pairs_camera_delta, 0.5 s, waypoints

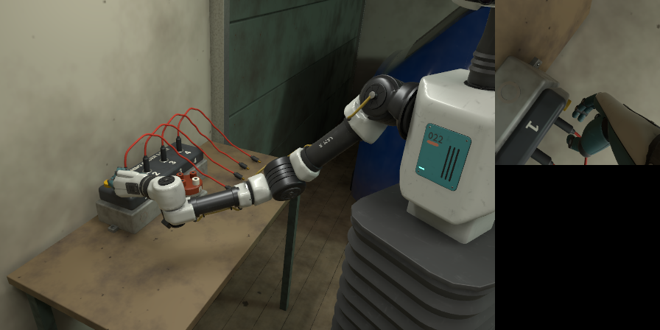R -353 38 1148, -28 -33 90, -96 19 -23, 32, tips 15 23 124, 24 70 125, 7 70 125, -10 41 66, -21 39 59. Base. Camera 1567, 3 -88 -47

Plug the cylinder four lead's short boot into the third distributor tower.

position x=+30 y=+4 z=-26 rotation rx=-10.8 ry=+14.4 rz=-13.8 grip=-1 thumb thumb_x=+0 thumb_y=+0 thumb_z=+0 index index_x=+0 index_y=+0 index_z=+0 ring ring_x=+0 ring_y=+0 ring_z=+0 little little_x=+1 little_y=+0 little_z=+0 | base forward=+0 left=+0 turn_left=+0.0
